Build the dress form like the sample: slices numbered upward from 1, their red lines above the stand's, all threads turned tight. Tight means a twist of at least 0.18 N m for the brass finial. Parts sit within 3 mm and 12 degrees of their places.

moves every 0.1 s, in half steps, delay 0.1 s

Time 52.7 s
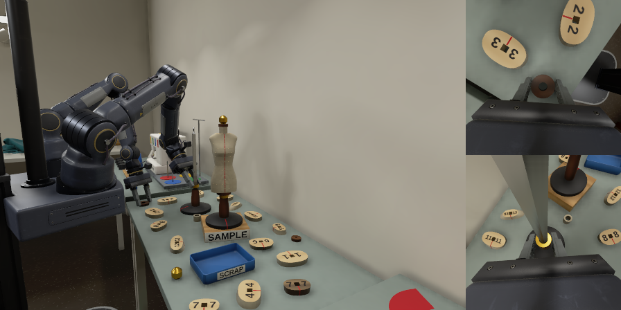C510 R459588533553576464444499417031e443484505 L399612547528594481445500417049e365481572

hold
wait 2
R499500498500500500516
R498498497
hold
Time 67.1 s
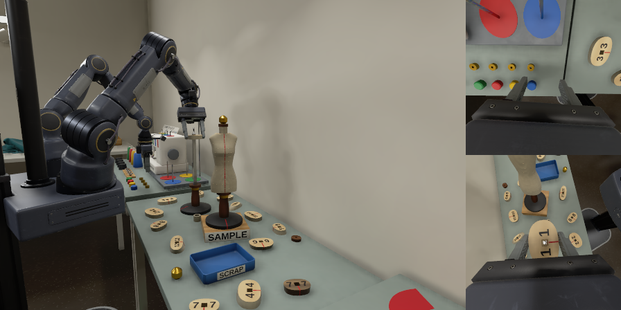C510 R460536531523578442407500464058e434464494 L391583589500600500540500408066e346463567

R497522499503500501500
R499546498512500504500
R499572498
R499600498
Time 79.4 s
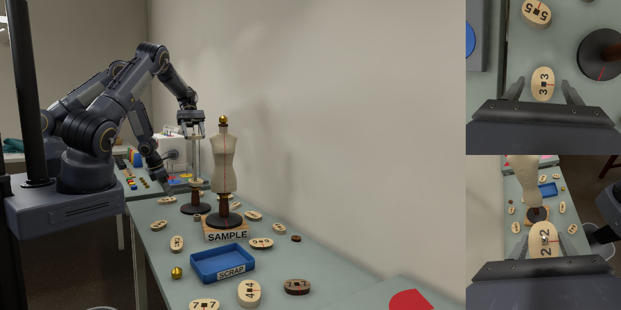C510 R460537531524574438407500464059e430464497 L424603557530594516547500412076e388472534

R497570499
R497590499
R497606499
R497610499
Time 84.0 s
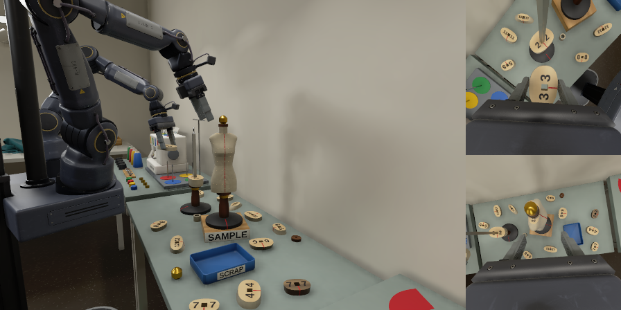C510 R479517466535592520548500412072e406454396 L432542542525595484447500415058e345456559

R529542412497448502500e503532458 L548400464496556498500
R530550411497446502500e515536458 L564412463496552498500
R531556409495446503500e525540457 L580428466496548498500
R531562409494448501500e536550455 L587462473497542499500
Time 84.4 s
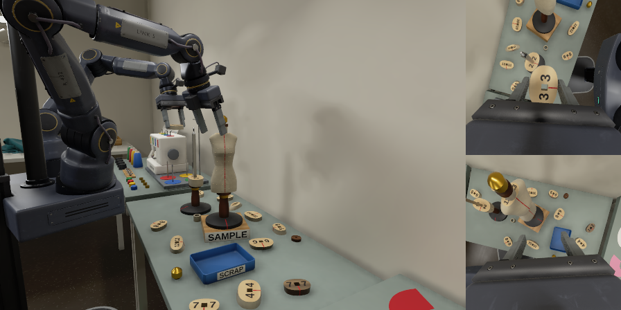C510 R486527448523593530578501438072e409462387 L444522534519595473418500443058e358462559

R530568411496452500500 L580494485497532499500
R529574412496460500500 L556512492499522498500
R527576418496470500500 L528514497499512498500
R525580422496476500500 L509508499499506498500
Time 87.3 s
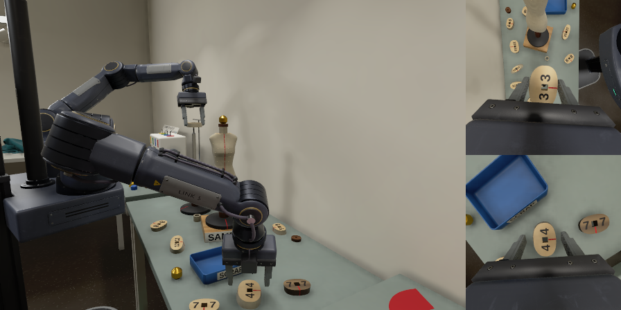C510 R507608399502594534600500495072e434521368 L459525532512594468407500464058e374472557

R498524501 L497538499
R498512501500500500480 L497538499502500499500
L496534500
L496530500496500498500
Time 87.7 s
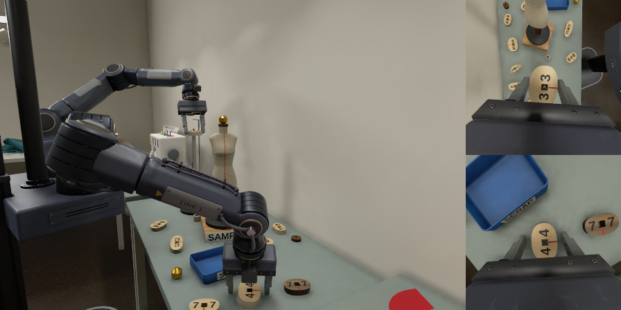C510 R507612399501594535600500495072e435524368 L459533532513594468407500464058e374474559

L496518500476500491500
L497502502457500484500
R497496499 L495494503448500480500
L496494505451500481500
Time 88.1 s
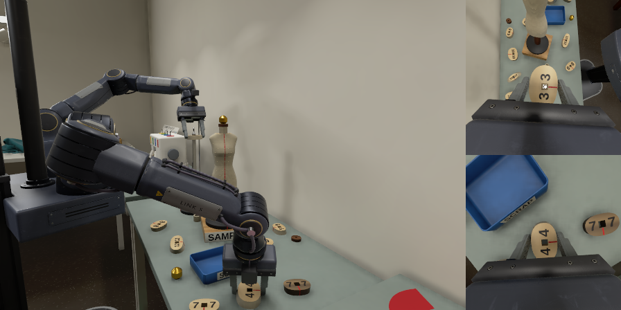C510 R507611399501594535600500495055e435524368 L459536532522581445407500463058e368481570

L495504503476500491500
L497518502504500502500
L497540499512500504500
L497562499
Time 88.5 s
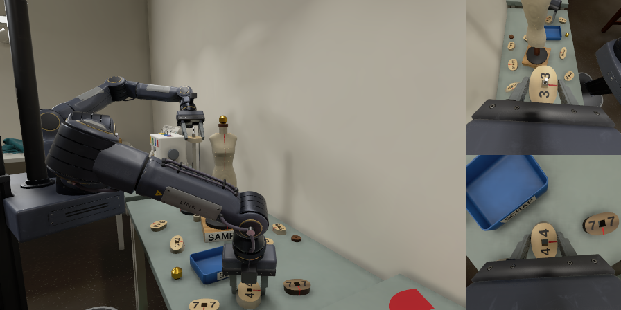C510 R507611399501594535600500495055e435524368 L459540532524577440407500463058e368485573

R498498501 L496582500
L496596500
L497600499e515556517
L497600499
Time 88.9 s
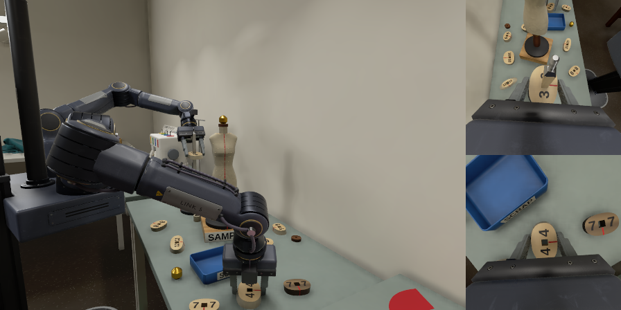C510 R507611399501594535600500495055e435524368 L459560532524577440407500463058e370494576

L497582502
L497566502
L497540499
L497518499
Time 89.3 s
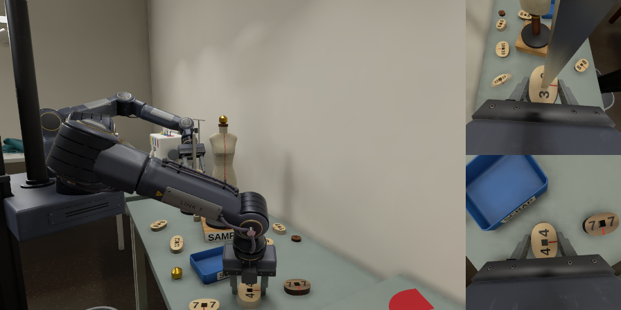C510 R507612399501594534600500495055e435524368 L459575532524577440407500463058e372503578

L497506499
hold
hold
R498480501 L497500499500500500517
R497458502 L497498499
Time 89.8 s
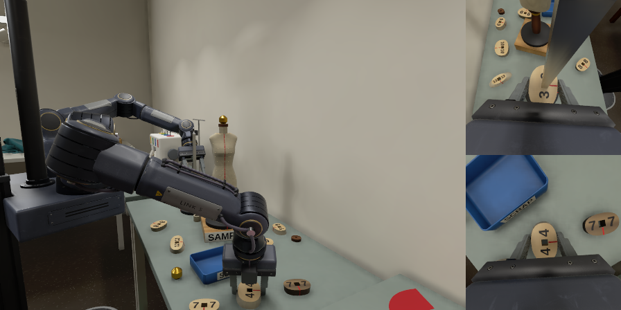C510 R507611399501594535600500495055e435523368 L459575532524577440407500463058e372503578

R493438504500506500500
R487424513500514500500
R475414532497524499500
R465406550496532500500 L497496502
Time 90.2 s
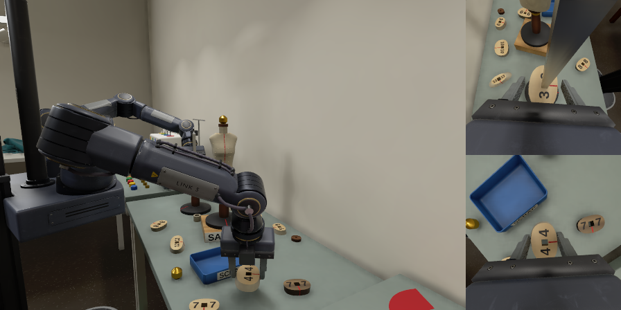C510 R505597401504594534599500488055e430510367 L459575532524577440407500463075e372503578

R456408559496536500500 L492486514
R453410566497540502500e463398520 L487476529
R450414572495544503500e470392535 L483468538
R453422573493544504500 L479470539503496501500
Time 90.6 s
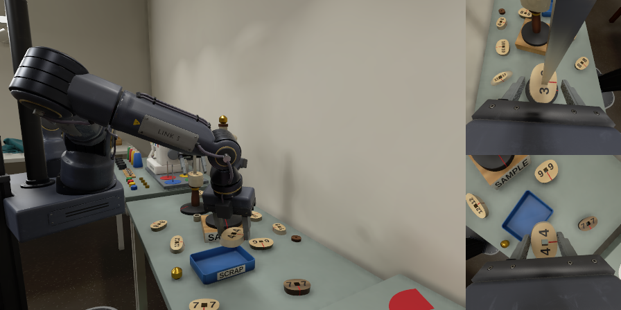C510 R496578415512595527592500460055e422487372 L458572536524577440407500463075e369501579

R452426576496548505500 L464482538507482503500
R452428576496550505500 L446498538511468507500
R452432576496550505500 L428510539518454510500
R453434577496552505500 L418514543520442514500
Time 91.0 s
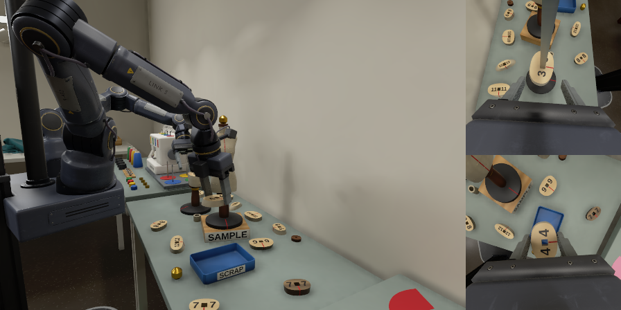C510 R486562431517597517572499431055e417462389 L449570545530581450415500448075e358489581

R454440575499552505500e472432580 L414516540521436520500
R458448570500548504500e478464548 L419516535519436524500
R462448572501550502500e483478529 L418516531517434525500
R462446577501552502500e495486522 L420516530513434525500
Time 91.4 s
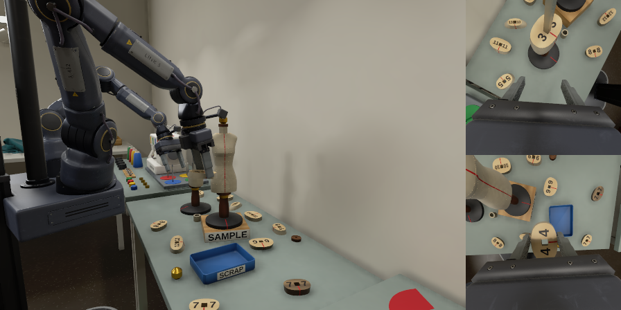C510 R477550447519598508541500409055e412451402 L431574553534592479448500414075e352467568

R464446583502556499500e506488525 L416516527509432527500
R463446586502556499500e514486531 L414516524507432531500
R464448587501558497500e523484542 L410518522503434531500
R466448591502560496500 L408520518499436529500
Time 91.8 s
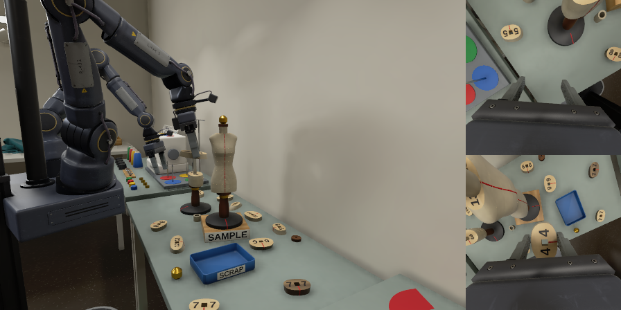C510 R468539465521598499501499400055e415448410 L413577558520598499497500400075e355457554

R466450595501560495500 L412522513497444525500
R469452599499560494500 L419520509496454521500
R470458600499558494500 L442514505497470514500
R472460604499558494500 L463508501498482508500
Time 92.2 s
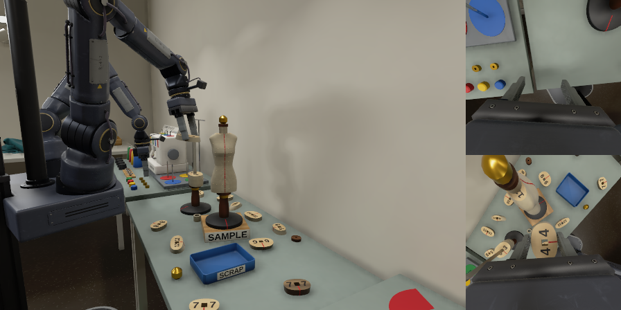C510 R462529486523597489457499410055e421443428 L395582561503600501535500406075e356455551

R476464603496556493500 L481502500
R483470604496554493500
R489476609496552493500
R496484610495548496500
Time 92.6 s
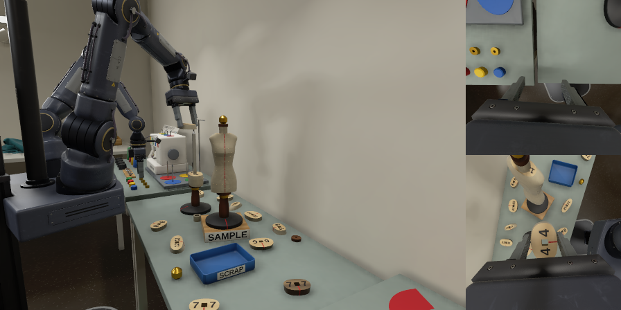C510 R457522509520595477424500435055e424443455 L392583561500600500540500408075e356455551

R504494598496542498500
R510500583498534497500
R511504557501524497500
R508504528502512499500
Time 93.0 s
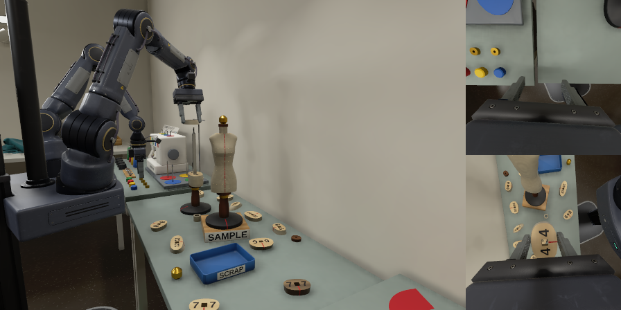C510 R458521529514594468409500459055e425449476 L392583562500600500539500408075e356455551

R503502510502506499500
hold
hold
hold
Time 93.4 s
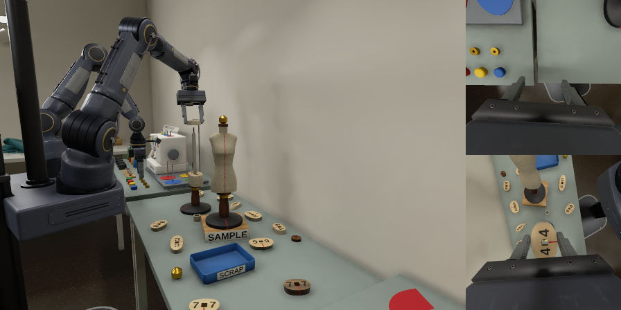C510 R459521532513594469407500463055e425450478 L392583561500600500539500408075e355455551

L499500498
hold
R501498497 L501500497
hold
L502500499
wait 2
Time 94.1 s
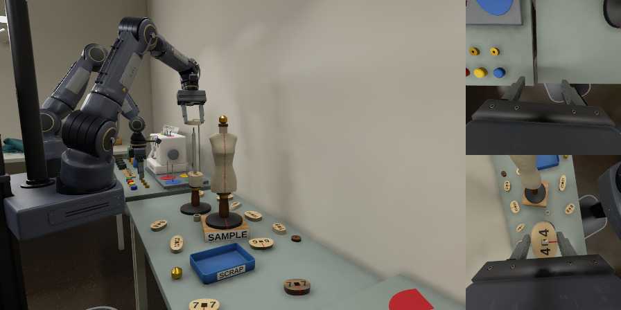C510 R459521532513594469407500463055e425450478 L393583561500600500539500408075e356455551

R499508498
R501520497498500501500
R501530497
R499536498
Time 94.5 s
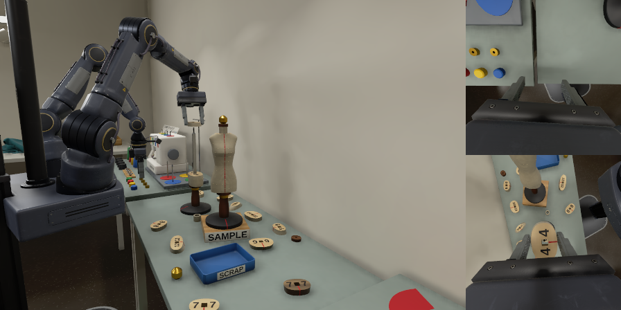C510 R459524532512594468407500463055e426451479 L393583561500600500539500408075e356455551

R499536498
R499536498
R499534498
R497530499497500499500
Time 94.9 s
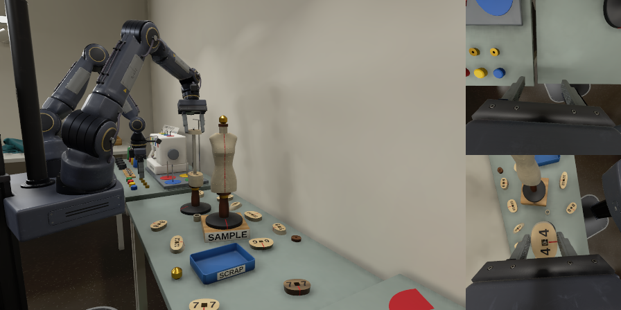C510 R460533532512594468407500463055e426452481 L393583561500600500539500408075e356455551

R497516499479500492500
R498502501459500483500
R497496502447500478500
R497496502451500481500
